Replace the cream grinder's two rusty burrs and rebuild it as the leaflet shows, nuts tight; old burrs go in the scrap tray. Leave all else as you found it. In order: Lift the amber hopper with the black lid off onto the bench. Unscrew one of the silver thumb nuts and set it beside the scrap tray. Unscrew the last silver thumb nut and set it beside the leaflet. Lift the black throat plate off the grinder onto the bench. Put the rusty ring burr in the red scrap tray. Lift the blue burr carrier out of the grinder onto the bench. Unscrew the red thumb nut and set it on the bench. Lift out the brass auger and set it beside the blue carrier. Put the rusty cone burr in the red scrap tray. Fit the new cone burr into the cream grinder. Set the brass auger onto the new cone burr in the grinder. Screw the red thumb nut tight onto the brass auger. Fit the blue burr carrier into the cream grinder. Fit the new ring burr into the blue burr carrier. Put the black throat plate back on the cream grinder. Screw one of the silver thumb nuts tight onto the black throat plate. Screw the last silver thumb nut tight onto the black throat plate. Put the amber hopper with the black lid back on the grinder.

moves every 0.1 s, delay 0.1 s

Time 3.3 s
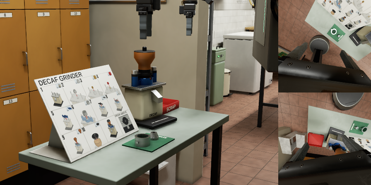C512 R559531701500600500485500401110e619448707 L510526585500600500515500599110e545430532

hold
B502500497
B506500488
B512500475
R500501501 B518499463
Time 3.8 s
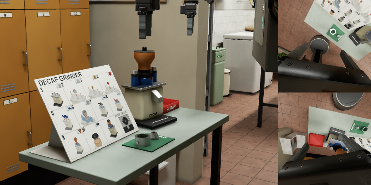C512 R562531703500600500481500402110e622448707 L508525589500600500519500598110e541430535

B523499453
R500501502 L499501503 B528499445
B531498438
R500500501 B534498431
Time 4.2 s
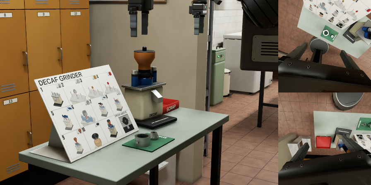C512 R576531716500600500465500406110e636448709 L503526613500600500535500594110e527430553

B536498428
B538497425
L501500501 B538497422
B537497427
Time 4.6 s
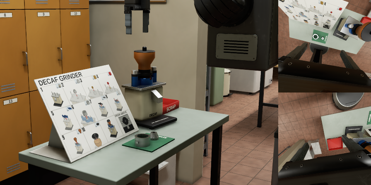C512 R597531729500600500444500417110e654448708 L503526645500600500556500583110e512430581

B535498431
B532498437
L500499498 B528498444
B524499452
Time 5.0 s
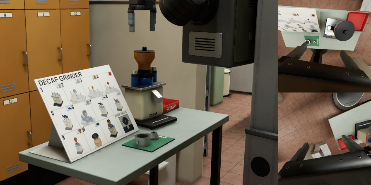C512 R615532735500600500430500428110e666448705 L508526669500600500570500572110e506430602

R500499498 L500499498 B519499463
B513499473
B507499485
R499499499 L499499497
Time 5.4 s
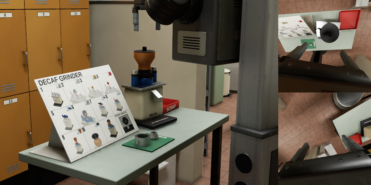C512 R627532737500600500423500436110e676448701 L513526683500600500577500564110e504430619

hold
hold
hold
hold
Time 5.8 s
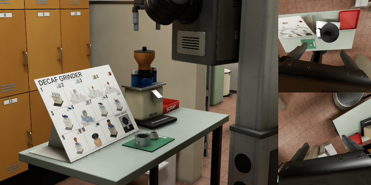C512 R626531737500600500423500436110e675448701 L513526682500600500577500564110e504430619

B500500500
hold
R502501499500501501500
R504502499500502502500
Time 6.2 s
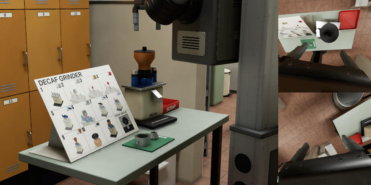C512 R627532737500600500423500436110e676449701 L513526682500600500577500564110e504430619

R506505499499503503500
R508508499498504503500e512509497
R509511498498505504500e514511496
R509513497498506505500e518516495
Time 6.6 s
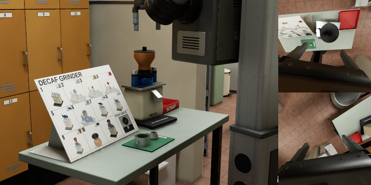C512 R630535736495600498420495441110e681453700 L513526682500600500577500564110e504430619

R508516495497506506500e521522495
R507519494496507507500e521526496
R504522493496507508500e520530497
R500526492495506509500
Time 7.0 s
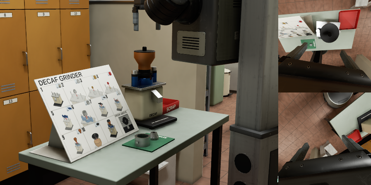C512 R632541735486599495416486448110e687460699 L513526682500600500577500564110e504430619

R495529490494505509500
R489530489493504509500e514542503
R481531487493503510500e508545506
R473532486493501510500e504547509
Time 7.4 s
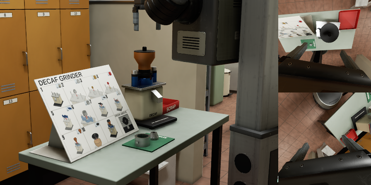C512 R628554730471595487416468456110e695480699 L513526682500600500577500564110e504430619

R466532484492499510500e497547513
R460530483492498510500e491546517
R454526482493496509500e484545518
R448522480494493508500e477542522
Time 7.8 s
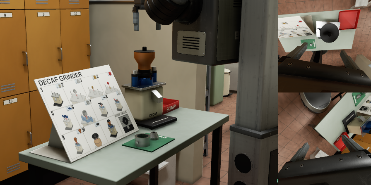C512 R613566724459588476423453458110e692498705 L513526682500600500577500564110e504430619

R445518478494491507500e469535526
R443513478495490506500e463529527
R444509477497488504500e459521527
R445506475498487503500e454514528
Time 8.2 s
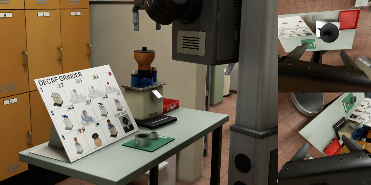C512 R590573715456582464433444452110e677511716 L513526682500600500577500564110e504430619

R449502477501486502500e452505527
R453500478503486500500e448498526
R459498480504486498500e447489524
R465497484506486497500e448481521
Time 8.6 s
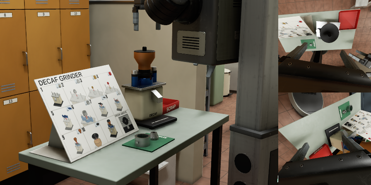C512 R571573706464583458444445438110e657511727 L513526682500600500577500564110e504430619

R471495489508487496500e450477517
R476495493510488495500e452473513
R482494497511489494500e455467510
R486494501512490493500e458463507
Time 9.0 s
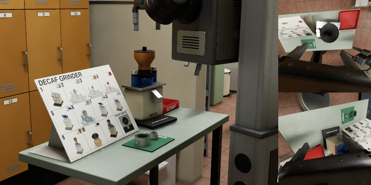C512 R562572703475589463452455424110e642503732 L513526682500600500577500564110e504430619

R490493506512491493500e461462502
R494492509513492493500e466462499
R496490512513494494500e470463496
R498491514512495494500e473465494
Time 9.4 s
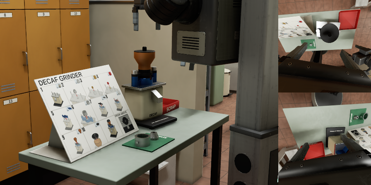C512 R558568706489597479459476412110e623485733 L513526682500600500577500564110e504430619

R500490515511496494500e477468493
R501490515511497495500e481471492
R501491513510498496500e486475493
R502492511508498497500e488479493
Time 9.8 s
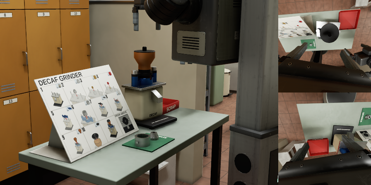C512 R558565712497600493462492408110e616473730 L513526682500600500577500564110e504430619

R502493510506498497500e490483494
R501494507505499498500e493488495
R500496504e496494497
R501499502501500499500
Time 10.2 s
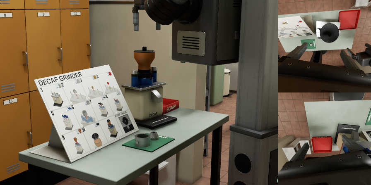C512 R558562715499600500463499407110e613468728 L513526682500600500577500564110e504430619

hold
R500500500
hold
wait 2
L499508504500489500500
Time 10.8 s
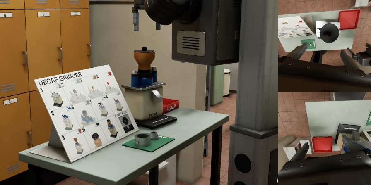C512 R558562716500600500463500407110e613468728 L513526682500600500577500564110e504430619

L497518509500476500500
L495532517500460500500e481533525
L493540521500449500500e474546530
L494538519500453500500e479545527
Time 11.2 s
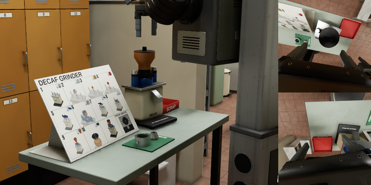C512 R559562715500600500463500407110e613468728 L512534687500600500546500589110e500436624

L495527513500466500500e490530517
L499513506501481500500
L500504501
hold
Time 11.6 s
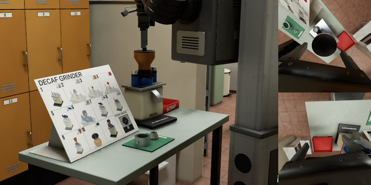C512 R558562716500600500463500407110e613468728 L510544692500600500505500600110e494450632

hold
hold
hold
L500504500
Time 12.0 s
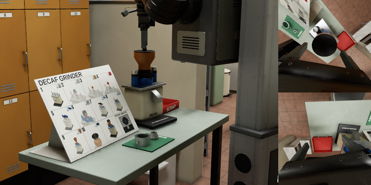C512 R558562716500600500463500407110e613468728 L510544692500600500506500600110e494450632

L501509499
L500518499e495514507
L499525500e492521509
L499529501e492523509
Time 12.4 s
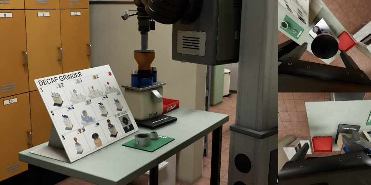C512 R558562715500600500463500407110e613468728 L510550691500600500506500600110e492455634

L500528500e495521509
L501522499e496517507
L501514499e497513505
L500507499e498508503
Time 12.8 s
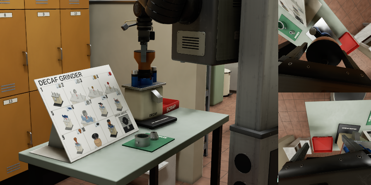C512 R558562716500600500463500407110e613468728 L510559691500600500506500600110e491461637

Le499503501
hold
L500500500500500500477
hold
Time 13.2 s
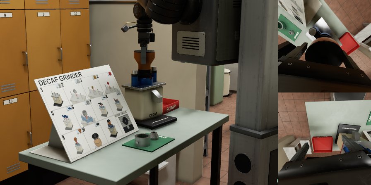C512 R558562716500600500463500407110e613468728 L510560692500600500506500600110e490463637

hold
hold
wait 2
L500492499500500500495
L500483499
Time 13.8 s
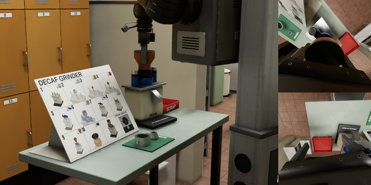C512 R558562716500600500463500407110e613468728 L510560692500600500506500600091e490463637

L501474499
L503471496
L511476483
L519485469
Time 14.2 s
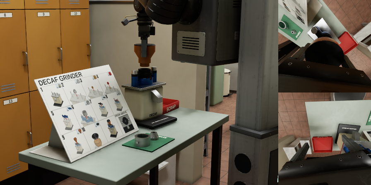C512 R558562716500600500463500407110e613468728 L511551690500600500506500600091e490455633

L525500458
R499500499500500500460 L527513455499500500500
R492500497500501500460 L527524456
R483501495500501500460 L526531459
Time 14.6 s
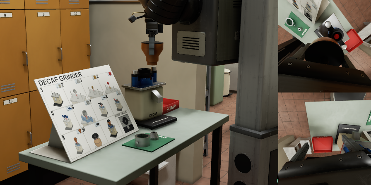C512 R558562715500600500463500407097e612468728 L520552674500600500506500600091e486453630

R469501491500502500460 L524537462
R457500487500503500463 L521540465
R450499484501504500500e451499486 L519545467
R450500483501504500500e451499483 L516547471
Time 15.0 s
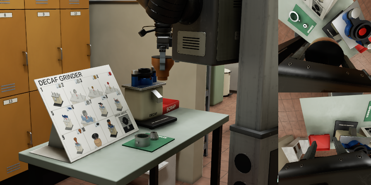C512 R545562712500600500460500408040e596468725 L530567659500600500506500600091e486463636

R450503483500504500500e452503482 L515550475
R453506484500503501500e456507482 L513552479e507550517
R463506488500502501500 L511554484e498566513
R474506492500502501500 L508555487e495572508
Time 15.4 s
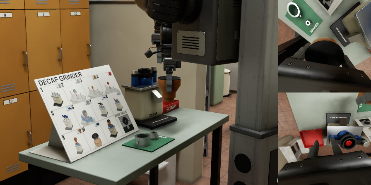C512 R525564705500600500456500410038e579470718 L535588649500600500506500600091e488484642

R486503496 L505551491e494570501
L503545494e496559497
L502536497e496547495
L501526499e497536494
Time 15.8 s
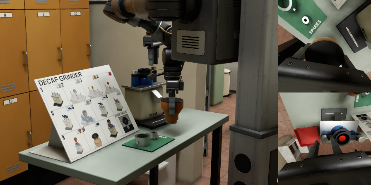C512 R520565704500600500454500411038e576471716 L537608646500600499506501600091e486508642

L500519500e498525495
L500514500
L500508500
hold
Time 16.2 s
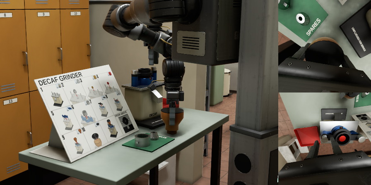C512 R520565704500600500454500411038e576471716 L537615646500600500506500600091e485515641

hold
R500503500
R500506500 L500501499500500500519
R500510500
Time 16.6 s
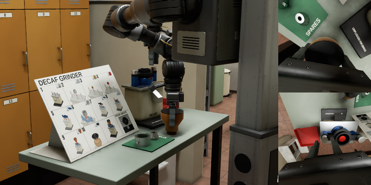C512 R520566704500600500454500411038e576472716 L537615646500600500506500600091e485515641

R500512500
R500510500 L501500500
R500507500500500500479
hold
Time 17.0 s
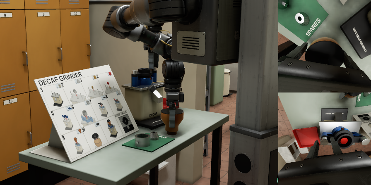C512 R520570704500600500454500411038e575475717 L537616646500600500506500600110e485516641

L500500500
R500500500
hold
hold
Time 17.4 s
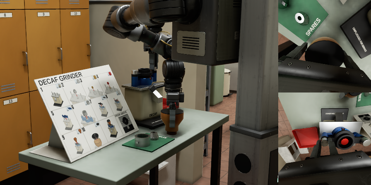C512 R520571704500600500454500411024e575475717 L537616646500600500506500600110e485516641

R500500500500496500491 L500498500
R500500500500475500500 L500491500
R500500500500452500500e496489494 L500482500
R500500500500439500500 L500474500
R500500500501436500500 L500468500
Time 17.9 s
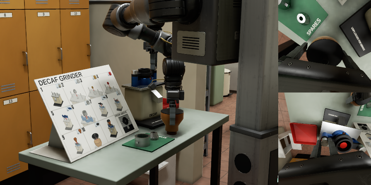C512 R520570704500600500496500400023e574472715 L537611646500600500506500600110e485511641

R500500500501435500500e496486492 L499464500
R500500500500436500500 L498463500500501500460
R500500500500436500500e498494496 L486464500500505500460
R500500500501435500500 L471468500499510500460
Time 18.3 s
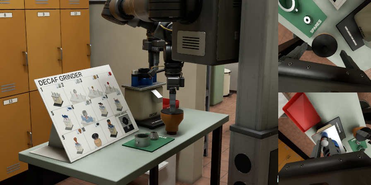C512 R520570704500600500575500434023e573468713 L537597646500600501507499600109e482499641

R500500500500435500500e500499500 L456477500499514500460
R500500500500436500500e501500501 L448488499500517500460
R500500500500436501500e501502502 L443499499500519500465
R500500500500436501500e501501501 L445506499500518500500
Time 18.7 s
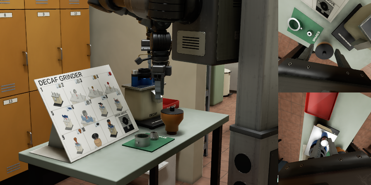C512 R520570704500600500598500518023e573467713 L519589646500600500527500596060e465491630

R500500500500436501500e501501501 L456509499500514500500
R500500500500435500500 L469509500500510500500
R500500500500435500500e500500500 L484506500500506501500
R500500500500435500500e501503502
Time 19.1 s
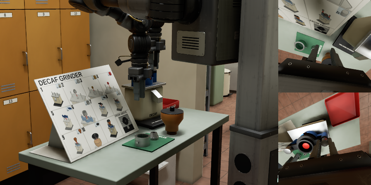C512 R520570704500600500547500588023e572467712 L503592646500600500544500590039e456492622

R500500500499435500500
R500500500499435500500e500500500
R500500500500436500500
R500500500500436500500e502502502
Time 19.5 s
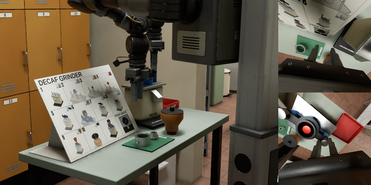C512 R520570704500600500470500596023e572467712 L502592646500600500545500589039e456492622

R500500500500436500500
R500500500500440500510e501503502
R500500500500460500507
R500500500499483500500
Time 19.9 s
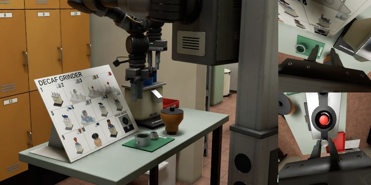C512 R520570704500600500405500532024e573467713 L502592646499600500545500589039e456492622

hold
R500500500500504500500
R500500499500525500500
R500500499500548500500
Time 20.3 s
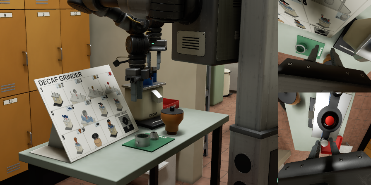C512 R520570704500600500404500526030e573467713 L502592646499600500545500589039e456492622

R501500500500561500500
R501500501500564500500
R500500500500565500500
R500500499500564500500
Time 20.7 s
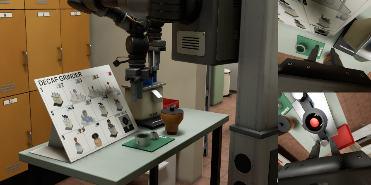C512 R521570704500600500457500590030e575474716 L502592646500600500545500589039e456492622

R500500500500564500500
R500500500500564499500
R500500500500565499500e499506501
R500500499500564500500e500500500
